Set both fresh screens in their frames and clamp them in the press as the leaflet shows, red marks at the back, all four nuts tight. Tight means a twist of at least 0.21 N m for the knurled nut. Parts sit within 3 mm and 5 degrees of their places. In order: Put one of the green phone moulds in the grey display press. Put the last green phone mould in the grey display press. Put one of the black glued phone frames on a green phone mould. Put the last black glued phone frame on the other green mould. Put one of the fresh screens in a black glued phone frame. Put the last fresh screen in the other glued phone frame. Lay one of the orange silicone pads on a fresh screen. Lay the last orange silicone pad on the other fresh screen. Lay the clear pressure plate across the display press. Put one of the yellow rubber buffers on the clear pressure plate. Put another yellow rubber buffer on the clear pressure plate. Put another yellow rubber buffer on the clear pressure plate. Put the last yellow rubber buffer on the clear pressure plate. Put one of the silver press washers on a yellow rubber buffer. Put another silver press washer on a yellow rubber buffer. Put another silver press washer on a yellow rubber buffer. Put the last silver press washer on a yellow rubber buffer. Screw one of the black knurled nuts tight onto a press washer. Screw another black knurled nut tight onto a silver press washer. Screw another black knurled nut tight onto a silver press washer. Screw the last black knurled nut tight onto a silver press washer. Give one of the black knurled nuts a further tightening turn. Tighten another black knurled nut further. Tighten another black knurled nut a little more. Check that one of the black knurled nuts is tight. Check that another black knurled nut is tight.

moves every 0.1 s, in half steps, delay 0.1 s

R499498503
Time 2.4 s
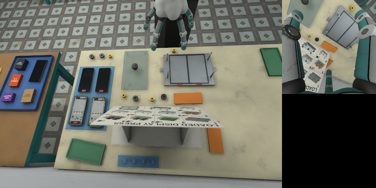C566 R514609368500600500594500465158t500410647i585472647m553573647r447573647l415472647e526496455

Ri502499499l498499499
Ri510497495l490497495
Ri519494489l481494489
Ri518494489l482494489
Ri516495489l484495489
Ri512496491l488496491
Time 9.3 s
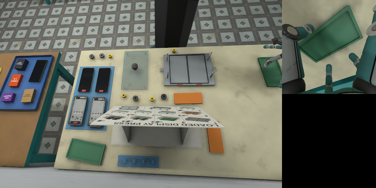C566 R653674363500600500600500499110t500437647i613464629m537551647r463551647l387464629e590552419

R498522501
R499516503
R499510503
hold
hold
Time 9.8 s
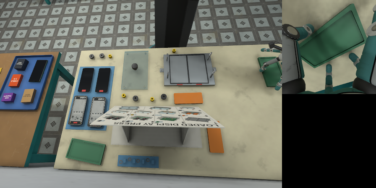C566 R653678363500600500600500499110t500437647i613464629m537551647r463551647l387464629e591555418

hold
Rt500503500m498498500r502498500
Rt500506500m496495500r504495500
Rt500509500m494492500r506492500
Rt500511500m493491500r507491500
Rt500511500m493491500r507491500
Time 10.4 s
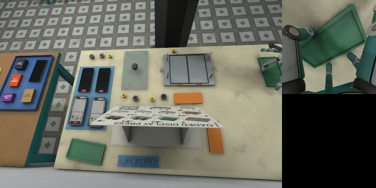C566 R653678363500600500600500499089t500447647i613464629m531543647r469543647l387464629e591555418

Rt500504499m498497499r502497499
Rt500509498i496501504m495493498r505493498l504501504
Rt500513496i494502505m493490497r507490497l506502505
Rt500514497i494502505m493489498l506502505
Ri494502505l506502505
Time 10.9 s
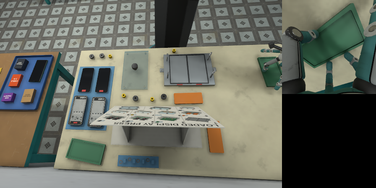C566 R653678363500600500600500499082t500451646i607466634m527540646r473540646l393466634e591555418

Ri494502505l506502505
Ri494502505l506502505
Ri494502504l506502504
R496492502
R494478501
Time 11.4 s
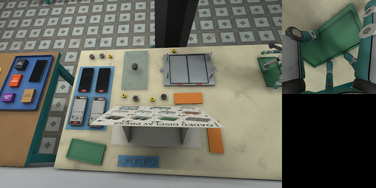C566 R653678363500600500600500499081t500451646i599468640m527540647r474540646l401468640e591555418

R481464503i495501503l505501503
R462458505i494502503l506502503
R438456506
R420454507
R407456509i496501502l504501502
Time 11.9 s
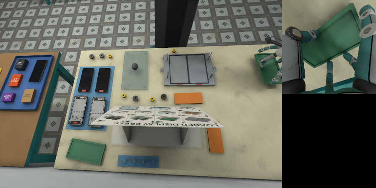C566 R638666364500600499600500499081t500451646i592470643m526540647r474540646l408470643e583540420

R401460510
R399462511
R398464509
R396466510
R395470511
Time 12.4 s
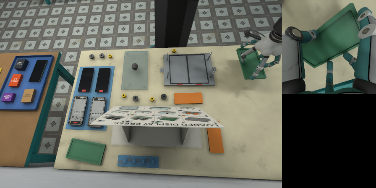C566 R613658365501600500600499499081t500451646i590471645m526540647r474540646l410471645e568522423

R395472511
R395472511
R395474511
R395476511501502502500
R395480511
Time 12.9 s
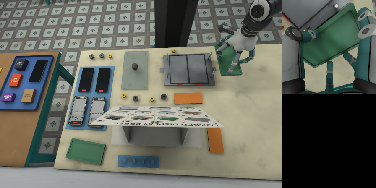C566 R584652368501600500600499499081t500451646i590471645m526540647r474540646l410471645e553511427

R394482509
R392484510
R393488512
R393492512
R395498511
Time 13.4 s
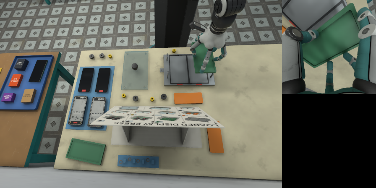C566 R554648370501600500600499498081t500451646i590471645m526540647r474540646l410471645e539506431

R403508509
R420520507
R442526506
R467530506
R486522503
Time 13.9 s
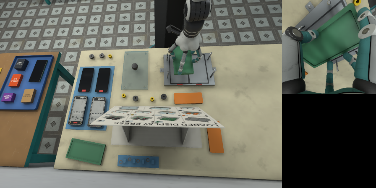C566 R536654371500600500600500498080t500451647i590471645m526540647r474540646l410471645e531507428

R495508503
hold
hold
R499498503
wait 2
R499498503
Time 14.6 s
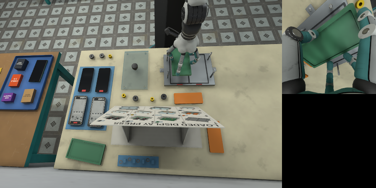C566 R535656371500600500600500498080t500451647i590471645m526540647r474540646l410471645e531508427

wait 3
R499508503500502500500
R501520502
R500532500
R500540500
R499542503499502498500
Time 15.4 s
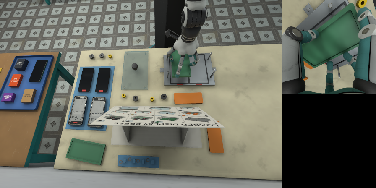C566 R535662371500600500600500497080t500451647i590471645m526540647r474540646l410471645e532512421

R499540503
R497534504
R499526503
R499518503
R499512503498500501500
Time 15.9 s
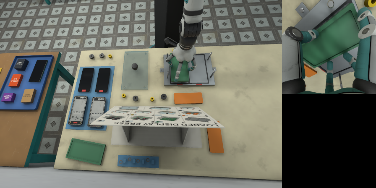C566 R535672371501600500600499497080t500451647i590471645m526540647r474540646l410471645e532517414

hold
R499500503
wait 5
R498496501
hold
R499496503
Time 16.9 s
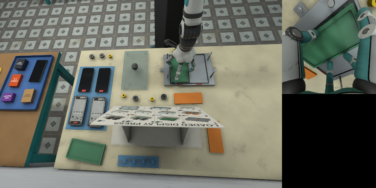C566 R535673371500600500600500497080t500451647i590471645m526540647r474540646l410471645e532518414

hold
hold
R499496503500498500500
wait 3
R497500504
R497502504
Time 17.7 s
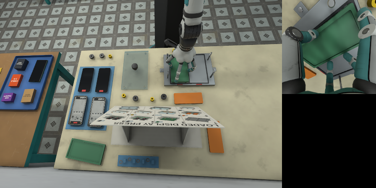C566 R535673371500600500600500497080t500451647i590471645m526540647r474540646l410471645e532518414

R499502503
R498502501
hold
R499498503
hold
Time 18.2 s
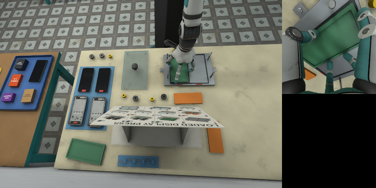C566 R535674371500600500600500497080t500451647i590471645m526540647r474540646l410471645e532519413

R499498503
Rm496490498
Rt500509498i506498497m499494499r501494499l494498497
Rt500500499i513496492m504500500r496500500l487496492
Rt500494500i516495490m507505500r493505500l484495490
Rt500493500i518494487m508506500r492505500l482494487
Ri513496490l487496490
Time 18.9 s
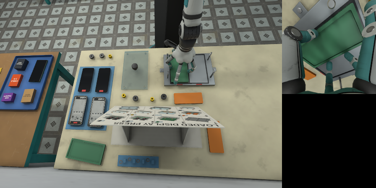C566 R535674371500600500600500497091t500446646i605466635m531543647r469543646l395466635e532519413

Rm502502500r498502500
hold
hold
hold
R495484503500504500500t500497500m502503500r498503500
R489468506500508500500t500493500m504506500r496506500
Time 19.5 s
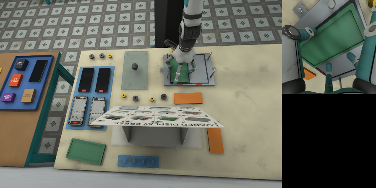C566 R535673371500600500600500496097t500443646i613463629m533546647r467545646l387463629e532518414

R481460510500514500500t500490500m506508500r494509500
R474458514500522500500t500489500m507509500r493510500
R465458514500528500500t500491500m505507500
R458460515500532500500t500495500
R458466518500534500500
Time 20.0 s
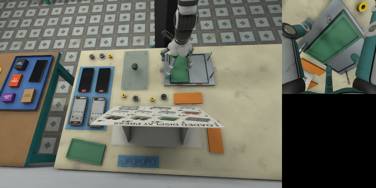C566 R527662374500600500597500475124t500429647i613463629m541556647r459556646l387463629e527510423

R459468517500536500500r499501500
R459472517500536500500
R458474515500534500500
R458480518500534500500
R458482518501534502500
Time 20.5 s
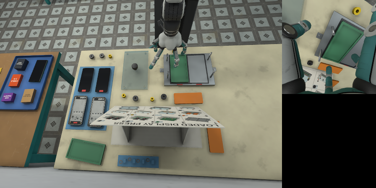C566 R516655378500600499583499444125t500429647i613463629m541557647r458557646l387463629e522505431

R459488517501532502500
R463496515500530500500
R470508512500524500500
R480516509500516500500
R489512506
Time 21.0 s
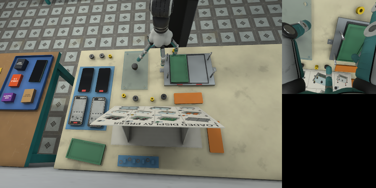C566 R507656381500600500567500425125t500429647i613463629m541557647r458557646l387463629e518505432

R496502505500502500500
hold
hold
hold
B504496504
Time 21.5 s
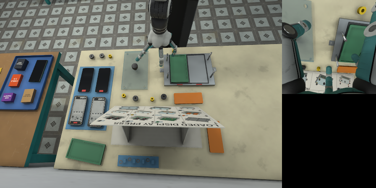C566 R507656381500600500566500425125t500429647i613463629m541557647r458557646l387463629e518506431

B512488511
B522480519
B530473526
B536466532
R499500498 B541462537
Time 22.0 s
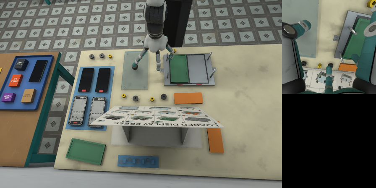C566 R500656372500600500572500430125t500429647i613463629m541557647r458557646l387463629e507505422

B545459540
B548457541
B548457542
B546459541
B542462538
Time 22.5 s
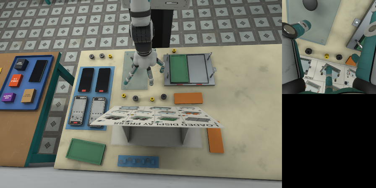C566 R489657350500600500582500442125t500429647i613463629m541557647r458557646l387463629e489506402

B537466533
B530472527
B523479520
B515487513
B506494506
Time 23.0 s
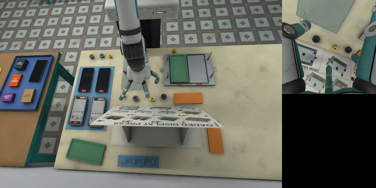C566 R484657337500600500587500450125t500429647i613463629m541557647r458557646l387463629e479505389

hold
hold
hold
hold
hold
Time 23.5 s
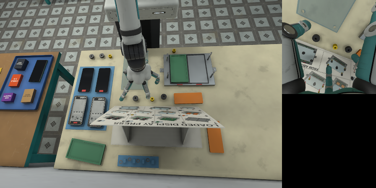C566 R485656337500600500587500450125t500429647i613463629m541557647r458557646l387463629e479506388

hold
hold
R499474503
R498448501
R496424502
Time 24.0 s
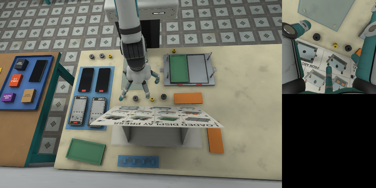C566 R485651337500600500587500450125t500429647i613463629m541557647r458557646l387463629e478503393

R496408502
R488400495500506500500
R476404488500512500500
R452418474502522499500
R434434458502534499500
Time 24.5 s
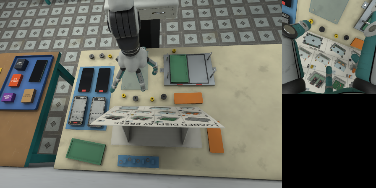C566 R479626334500600499582499442125t500429647i613463629m541557647r458557646l387464629e475496411

R425448449500538500500
R425456445501538502500
R426460442501538502500
R426464437500538500500
R426466433500538500500
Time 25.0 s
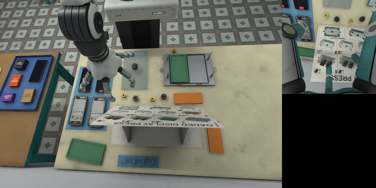C566 R459614318501600500556500417125t500429647i613463629m541557647r458557646l387464629e470498404

R427470430498536501500
R427474428498536501500
R428476425498536501500
R429478422499536503500
R432482419499534503500
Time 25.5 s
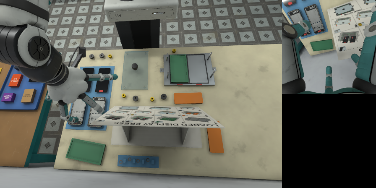C566 R440607297500600500523500403125t500429647i613463629m541557647r458557646l387464629e463506389

R433488418498532501500
R435492417498532501500
R437496416500532500500
R440506417498532501500
R447530426498526501500
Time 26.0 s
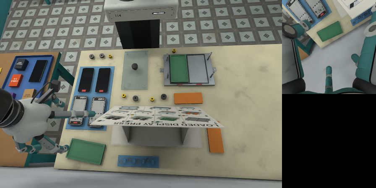C566 R422606273500600501493501400125t500429647i613463629m541557647r458557646l387463629e453525368

R459554440498520501500
R476580468498512501500
R493598490
R501604502
R502606504
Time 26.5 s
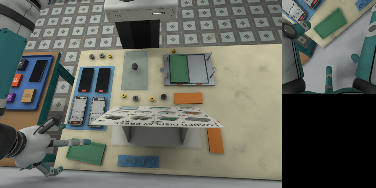C566 R417632265500600501483501402125t500429647i613463629m541557647r458557646l387463629e449541358

R502606504
R501606502
R501604502
R499602503
R499592503
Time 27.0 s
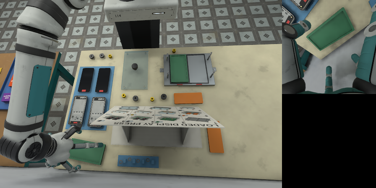C566 R417658265500600501483501401125t500429647i613463629m541557647r458557646l387463629e447554353

R499580503
R501562502
R502546504
R501524502
hold
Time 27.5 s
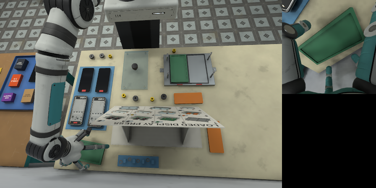C566 R417675265500600501483500401125t500429647i613463629m541557647r458557646l387463629e446564350

hold
hold
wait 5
R502502504
R505508504
R503510505
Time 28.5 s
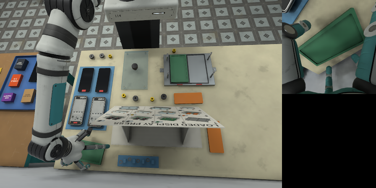C566 R417675265500600500483500401125t500429647i613463629m541557647r458557646l387463629e446564350

R501508502
R499508503
R501508502
hold
R501500502
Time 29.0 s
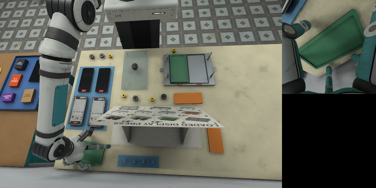C566 R417678265500600500483500401125t500429647i613463629m541557647r458557646l387463629e446566350

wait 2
R499498503t500504500m498497500r503497500
Rt500508500m496495500r505494500
Rt500511500m494492500r506491500
Rt500509500m494491500r507491500
Rt500506500m493491500r507491500
Rt500504500m493490500r507491500
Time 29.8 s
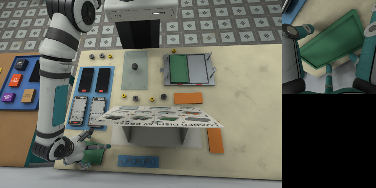C566 R417678265500600500483500401104t500440647i613463629m535549647r465548646l387463629e446566350

Rt500505500m493490500r507490500
Rt500506500m497495500r503496500
Rt500508500m497496500r503496500
Rt500505500m498497500
Rt500505500
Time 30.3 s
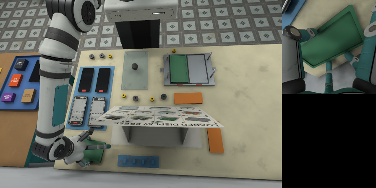C566 R417678265500600500483500401084t500449647i613463629m529540647r472539646l387463629e446566350

Rt500501500m499499500r500499500
Rt500506499i499500501m497495499r503496499l501500501
Rt500511498i496501504m494491498r505492498l504501504
Rt500515496i493502506m492489497r507489497l507502506
R501488502i493502506l507502506
R501472502i494502505l506502505
R499450503i494502505m495489497l506502505
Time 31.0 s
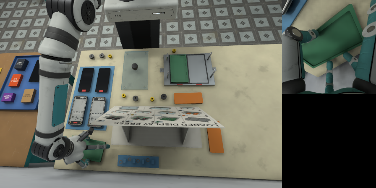C566 R417676265500600500483500401080t500450646i606466636m525540647r475539646l395466636e446564350

R499432503t500514497i494502505l506502505
R501418502
R501406502
R501398502
R499392503
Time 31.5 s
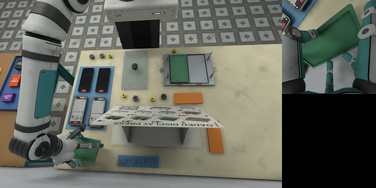C566 R417650265499600500483500401080t500450647i600467640m525539646r475539646l400467640e448550354

R499392503
R499392503
R501392502
R501390502
R506394508
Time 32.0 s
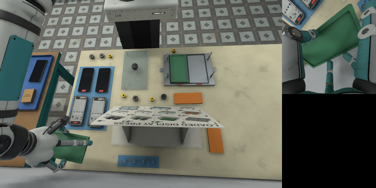C566 R417624265499600500483500401080t500450647i600467640m525539646r475539646l400468640e449538360

R517400516
R538418529
R562444549
R578466561
R584478564
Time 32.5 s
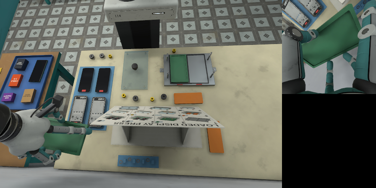C566 R430606275499600500483500401080t500450647i600467640m525539646r475539646l400468640e457521371

R585488566
R583496567
R582500565
R582502565
R582504565499506498500
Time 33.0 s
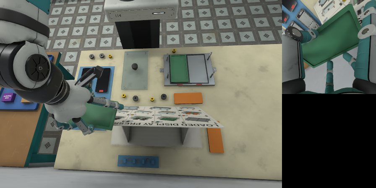C566 R453605292499600500483500401080t500450647i600467640m525539646r475539646l400468640e467506387

R582506565499518498500
R582508565502526499500
R582510565502532499500
R582510565502534499500
R582512565501534497500
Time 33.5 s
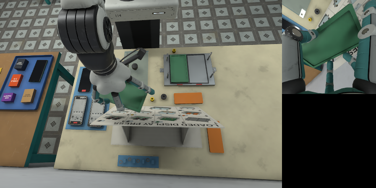C566 R476608310499600500459499409080t500450647i600467640m525539646r475539646l400468640e475499401

R582514565501534497500
R579514564500536500500
R579516564500536500500
R581518563501534497500
R579518564501534497500
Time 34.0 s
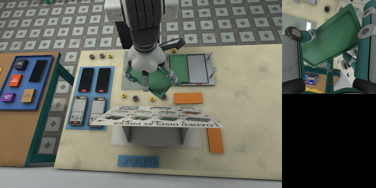C566 R501614329499600500429499429079t500450647i600467640m525539646r475539646l400468640e479496411

R579518564502534499500
R579520564501534497500
R579520564499534498500
R579522562499534498500
R579524562502534499500
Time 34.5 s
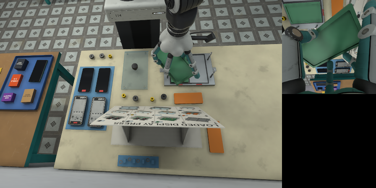C566 R524620346499600499410499456079t500450647i600467640m525539646r475539646l400468640e483495416

R579526562502534499500
R579526562501534497500
R579528562501534497500
R578532561501534497500
R577538559501534497500
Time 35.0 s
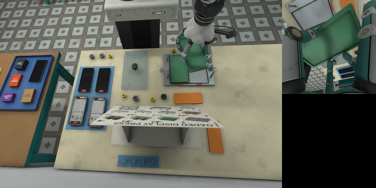C566 R543628361499600500401499484079t500450647i600467640m525539646r476539646l400468640e491497415

R574542558501532497500
R558558546502524499500
R532580526500514500500
R511596508499506498500
R501600502
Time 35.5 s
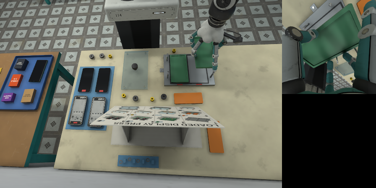C566 R556647371499600500400499503079t500450647i600467640m525539646r476539646l400468640e507504408

R497594499501500497500
R497580499
R496564502
R496548502
R498530501
